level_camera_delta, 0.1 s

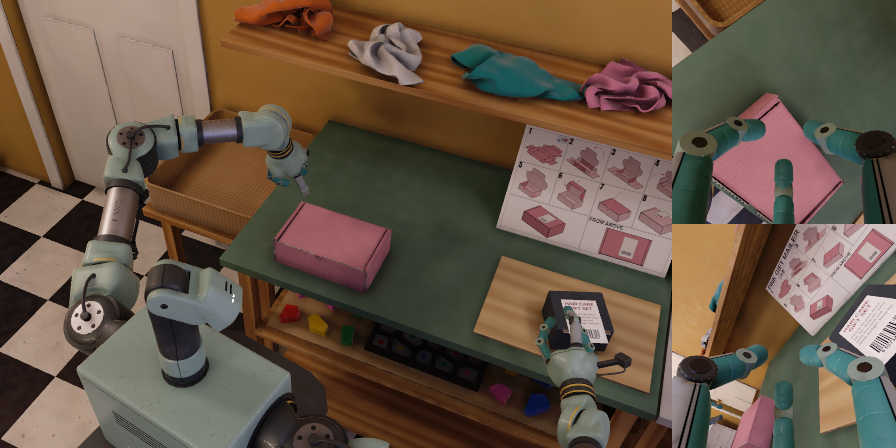R 467 1059 836, 10 -1 99, 1 100 1, 34, tips 0 -25 147, 21 12 147, -22 12 147. L -77 1054 1247, 20 91 35, 46 -41 79, 39, tips 0 28 146, 24 -14 147, -24 -14 147. Base. Camera 1237, 1 69 72, 100 -2 0

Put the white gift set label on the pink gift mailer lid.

R559521471499496501501t500500500i500500500m499501500 Lt500500500i500500500m500500500 B500500500
